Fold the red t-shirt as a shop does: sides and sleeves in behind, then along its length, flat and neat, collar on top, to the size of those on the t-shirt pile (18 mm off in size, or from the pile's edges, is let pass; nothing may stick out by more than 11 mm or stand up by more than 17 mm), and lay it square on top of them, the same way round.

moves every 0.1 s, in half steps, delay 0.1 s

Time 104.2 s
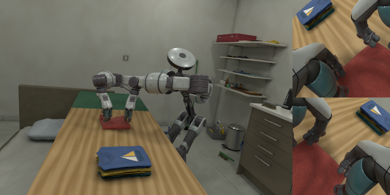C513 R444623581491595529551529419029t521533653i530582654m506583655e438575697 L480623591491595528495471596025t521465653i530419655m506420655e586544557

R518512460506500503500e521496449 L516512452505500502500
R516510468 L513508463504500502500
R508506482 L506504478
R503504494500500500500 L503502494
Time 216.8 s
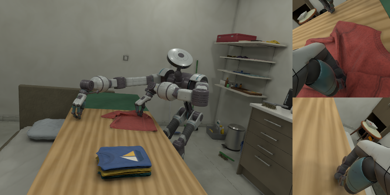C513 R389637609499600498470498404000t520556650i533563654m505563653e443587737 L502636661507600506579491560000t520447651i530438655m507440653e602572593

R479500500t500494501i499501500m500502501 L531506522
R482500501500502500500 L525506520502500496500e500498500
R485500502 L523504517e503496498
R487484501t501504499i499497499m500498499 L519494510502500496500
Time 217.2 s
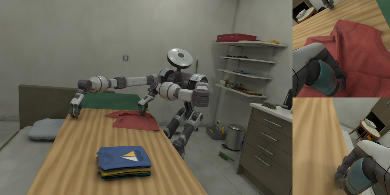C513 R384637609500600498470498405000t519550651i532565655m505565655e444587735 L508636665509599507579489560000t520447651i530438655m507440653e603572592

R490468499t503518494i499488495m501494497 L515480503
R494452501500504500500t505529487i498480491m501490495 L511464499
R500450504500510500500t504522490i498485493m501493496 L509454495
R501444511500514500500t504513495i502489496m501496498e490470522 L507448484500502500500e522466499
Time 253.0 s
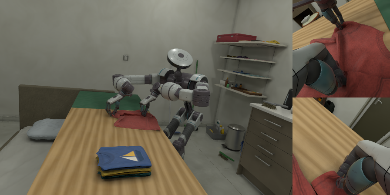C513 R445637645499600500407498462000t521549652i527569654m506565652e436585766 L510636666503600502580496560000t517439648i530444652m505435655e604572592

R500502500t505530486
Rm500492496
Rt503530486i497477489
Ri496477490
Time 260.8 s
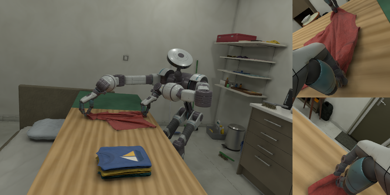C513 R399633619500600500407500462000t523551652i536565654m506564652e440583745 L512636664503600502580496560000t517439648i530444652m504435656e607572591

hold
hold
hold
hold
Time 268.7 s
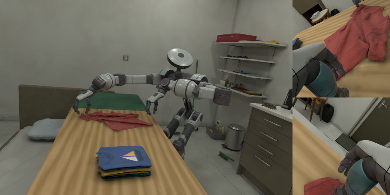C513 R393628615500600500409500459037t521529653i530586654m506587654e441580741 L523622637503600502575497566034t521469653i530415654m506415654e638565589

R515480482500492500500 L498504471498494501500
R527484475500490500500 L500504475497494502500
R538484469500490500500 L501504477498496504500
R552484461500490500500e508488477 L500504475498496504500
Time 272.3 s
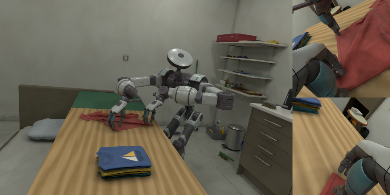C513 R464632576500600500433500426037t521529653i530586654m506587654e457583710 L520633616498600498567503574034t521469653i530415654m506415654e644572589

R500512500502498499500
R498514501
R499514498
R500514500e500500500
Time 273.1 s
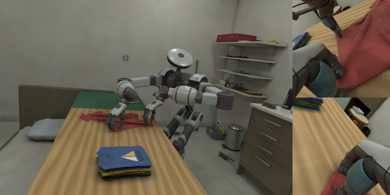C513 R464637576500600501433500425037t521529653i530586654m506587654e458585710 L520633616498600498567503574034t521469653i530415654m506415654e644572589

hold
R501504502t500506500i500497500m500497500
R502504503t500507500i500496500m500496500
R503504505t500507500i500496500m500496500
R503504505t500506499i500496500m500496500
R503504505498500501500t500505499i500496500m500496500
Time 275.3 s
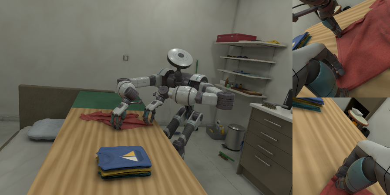C513 R466637578499600499433498425000t521547654i531565656m506565655e456585712 L520633616498600498567503574034t521469653i530415654m506415654e644572589

hold
Ri493477489
hold
Ri497475488
hold
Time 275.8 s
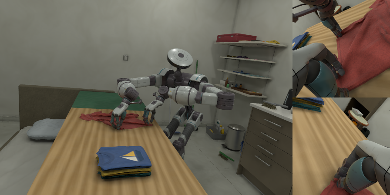C513 R467637578499600498433498425000t519549653i531562655m505564655e456586712 L520633616498600498567503574034t521469653i530415654m506415654e644572589

R499500498500502500500
R497492495
R495486491500504500500
R494486485500504500500
R494490478500504500500
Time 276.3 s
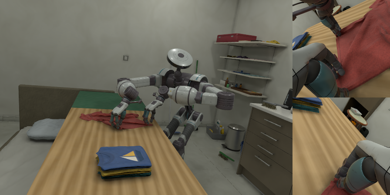C513 R466635577499600498432498427000t518549653i530562655m505564655e456585711 L519633616498600498567503574034t521469653i530415654m506415654e644572589

R491492473500506500500
R491494468e520488470
R491496464501504502500
R492496465501504502500
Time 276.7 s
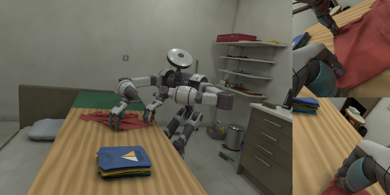C513 R464634572499600499430499429000t518549653i530562655m505564655e460583706 L520633616498600498567503574034t521469653i530415654m506415654e644572589

R494498469
R494500478498502501500
hold
hold
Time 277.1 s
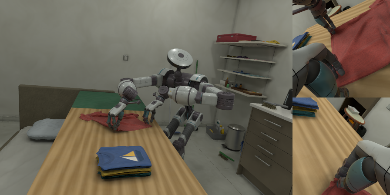C513 R463633566499600499428499430000t518549653i530562655m505564655e465582700 L520633616498600498567503574034t521469653i530415654m506415654e644572589

hold
hold
hold
L499500494498502501500
L499500487498506501500
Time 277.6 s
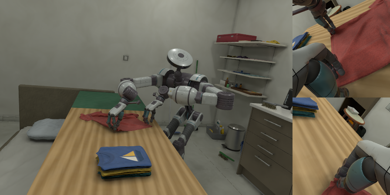C513 R463633566499600499428498430000t518549653i530562655m505564655e465583700 L519633616498600498567503574034t521469653i530415654m506415654e644572589

L499502482499508503500
L498504480501510502500
L498506480500510500500
L499506482498510501500
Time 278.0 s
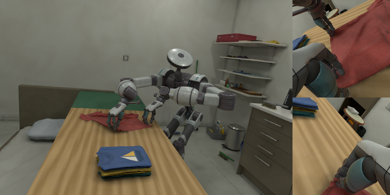C513 R463633566499600499428498430000t518549653i530562655m505564655e465583701 L519633612497600497571504570034t521469653i530415654m506415654e647572590

L499510487498510501500
L500512491499508503500
L500516496501506502500
L501518497
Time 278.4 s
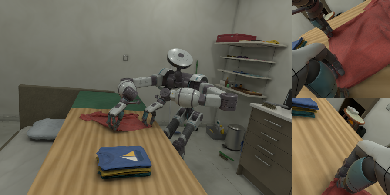C513 R463633566499600499428498430000t518549653i530562655m505564655e465583701 L519635610496600497576505565034t521469653i530415654m506415654e650573590

L499512498500502500500
hold
L499510498
hold
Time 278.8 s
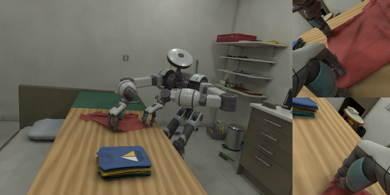C513 R463633566499600499428498430000t518549653i530562655m505564655e465583701 L519636610496600497577505564034t521469653i530415654m506415654e651574590

Li500501500m500501500
L499510498t500496500i500504500m500504500
L498510497m500504500
L495510496i500504500m500505500
L494510494500500500500t500495500i500504500m500505500
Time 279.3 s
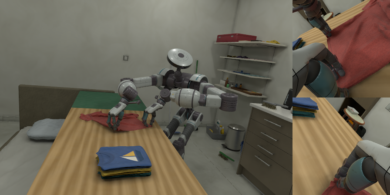C513 R463633566499600499428498430000t518549653i530562655m505564655e465583701 L519636610496600497577504564031t521470653i530419654m506419654e651574590

L494510494t500494500i500504500m500505500
L493510492t501494500i500504500m500505500e497496499
L493510492t501492499i500504500m500505500
L493510492t501492499i500505500m500505500
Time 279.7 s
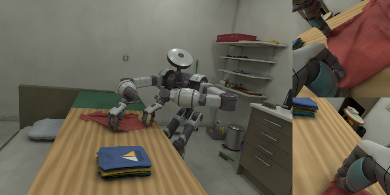C513 R463633566498600499428498430000t518549653i530562655m505564655e465582700 L518636609497600498577504564023t521468654i530424654m506425654e650574590

L494510494t500493499i500505500m500505500
L494510494499500498500t500494500i500505500m500505500
L495510496t500494500i500505500m500505500
L495510496t500494500i500505500m500505500
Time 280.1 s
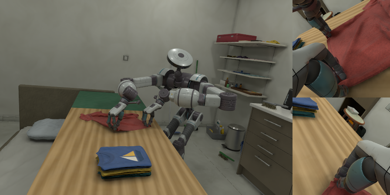C513 R463633566499600499428498430000t518549653i530562655m505564655e465582701 L517636608498600498577503564012t521463654i530430655m506432654e649573590

Lt500492499i500505500m500505500
Lt500491499i500505500m500505500
Lt500492499i500506499m500504500
Lt500493499
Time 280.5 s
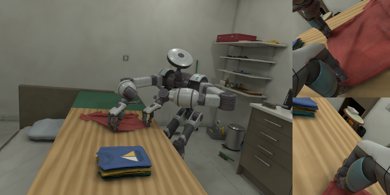C513 R463633566499600499428498430000t518549653i530562655m505564655e465582700 L516636607498600498577503564000t521457654i530435655m506437654e648573590

Lt500492499
Lt501491498i499504499m500502499
Lt502478493i499513495m501507497
Lt504466486i498522490m501511494
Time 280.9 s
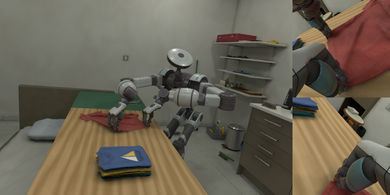C513 R463633566499600499428498430000t518549653i530562655m505564655e465582701 L516636608498600498577503564000t521456654i530437655m506439654e648573590

Lt505462483i498524488m501512494
hold
hold
Lm502509495
hold
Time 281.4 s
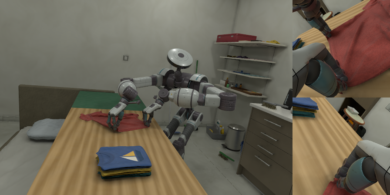C513 R463633566499600499428498430000t518549653i530562655m505564655e465582701 L516636608497600498577503564000t522454654i531438655m505442653e648573590

R497498499 L500506500
R492488502500502500500 L497494502
R485476506 L491480505
R480468509500502500500 L488466507500502500500
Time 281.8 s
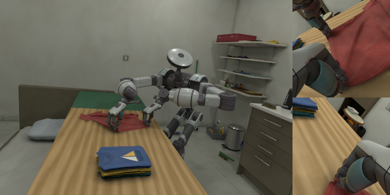C513 R463632566499600499428498431000t518549653i530562655m505564655e464582701 L516636608498600498577503564000t522454654i531437655m507441654e648573590

R477462513500502500500 L487460510
R475460517500504500500 L485456511500502500500
R471458519e484474516 L485456513500502500500e481474499
R469456522502502499500e482474522 L482452517502504499500e478470501
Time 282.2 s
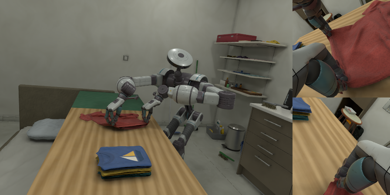C513 R458625569499600499427498432000t518549653i530562655m505564655e462579703 L513628609497600498578503563000t522454654i531437655m507441654e645570589

R467452528502502499500e481472523 L480450521e475470500
R463450532e478472526 L476446523502504499500
R462450538502504499500 L475446525501504497500
R459448542 L473444529501504497500
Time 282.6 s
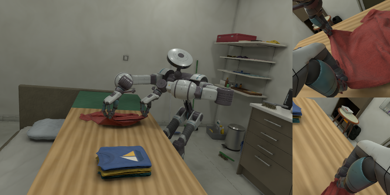C513 R451616574499600499426499433000t519549653i530562655m505564655e458573708 L509618613498600499579503561000t522454654i531437655m507441654e640564589

R464452539500504500500 L476450527
R477472524 L487468517500502500500
L496490505
hold
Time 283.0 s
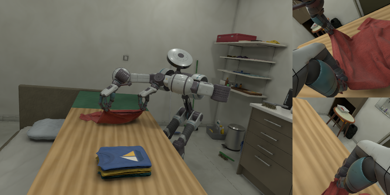C513 R444607581499600499424499435000t519549653i530562655m505564655e454570714 L505608618499600499580502559000t522454654i531437655m507441654e634560589

hold
hold
hold
R499498503 L499498503
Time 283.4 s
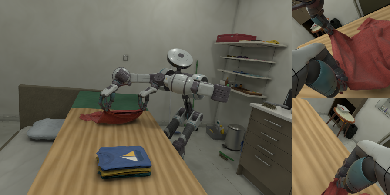C513 R445607581499600500424499435000t519549653i530562655m505564655e454570713 L505608618499600499580502559000t522454654i531437655m507441654e634560589

R499500503
R498500501
hold
hold
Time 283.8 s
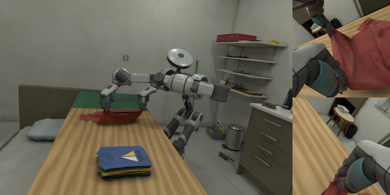C513 R444607582499600499424499435000t519549653i530562655m505564655e454570714 L505608618499600499581502559000t522454654i531437655m507441654e634560589

R484478521 L487476514502502499500
R466454542502502499500 L475452528501504497500e465466504
R455438555501504497500 L466436538499504498500
R457436554499504498500 L467436539499504498500
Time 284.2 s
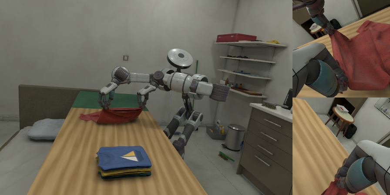C513 R441603585499600500424499435000t519549653i530562655m505564655e452568717 L502604620499600500581501558000t522454654i531437655m507441654e630557589

R461440550500504500500e479470544 L470438536502504499500
R462440547 L469438531502504499500e458462510
R464438546502504499500 L470438533502504499500e459460512
R463438549 L471436535500504500500e458460515
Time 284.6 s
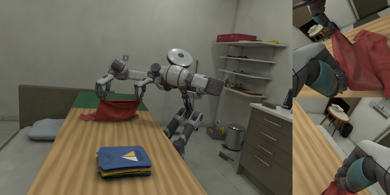C513 R433590596500600500422499437000t519549653i530562655m505564655e447562726 L496591628500600500583500556000t522454654i531437655m507441654e621549591

R464442550500504500500 L472440536500504500500e458466515
R467442547500504500500 L471440535500504500500e461464516
R469442543 L473442534e462462517
R471446542 L475446533500502500500
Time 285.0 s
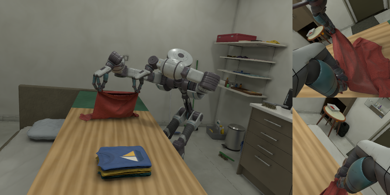C513 R426578605500600499420500439000t519549653i530562655m505564655e445557733 L490578635500600500584500554000t522454654i531437655m507441654e613542594

R473450541500504500500 L478448533500504500500
R473450538 L478450531
R477454536 L480454530500502500500
R478458533503502501500 L480456525
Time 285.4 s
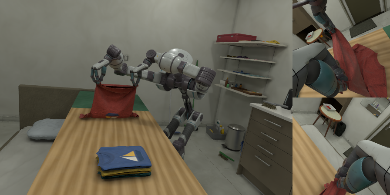C513 R420567614500600499419500441000t519549653i530562655m505564655e443552739 L485567642500600500586499552000t522454654i531437655m507441654e605535598

R480462530 L484462525500502500500e478470517
R483464526500502500500 L485466522
R484468525500502500500 L489470520498502501500
R487474521 L489476518500502500500
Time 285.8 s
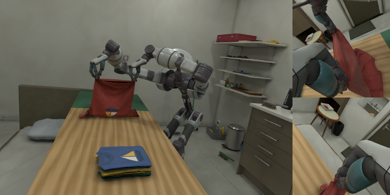C513 R416559620500600500419500442000t519549653i530562655m505564655e442549742 L481559647500600500586500551000t522454654i531437655m507441654e600530601

R494484513 L492484509
R498494504e500490509
hold
L502500499
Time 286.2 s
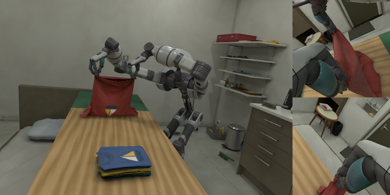C513 R414555623500600500418500442000t519549653i530562655m505564655e442547744 L479556650500600500587500550000t522454654i531437655m507441654e598528603

hold
hold
R500502500
R501502497 L502500499
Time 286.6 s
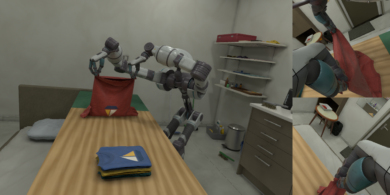C513 R414555623500600500418500442000t519549653i530562655m505564655e442547744 L479556649500600500586500550000t522454654i531437655m507441654e598528602

hold
hold
hold
hold
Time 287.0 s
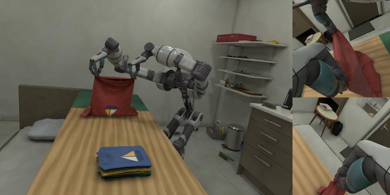C513 R414555622500600500418500442000t519549653i530562655m505564655e442547744 L480556649500600500586500550000t522454654i531437655m507441654e598528602

hold
hold
hold
hold
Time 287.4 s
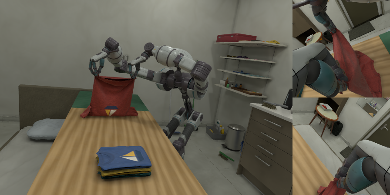C513 R414555623500600500418500442000t519549653i530562655m505564655e442547744 L480556649500600500587500550000t522454654i531437655m507441654e598528602

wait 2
B502503500
B505509500
B510518500
B514526501
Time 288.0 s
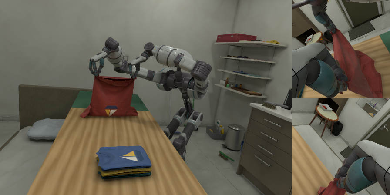C513 R414555621500600500418500442000t519549653i530562655m505564655e443547743 L480555648500600500587500550000t522454654i531437655m507441654e598528601

B517530501
B517530501
B515526501
B511519500
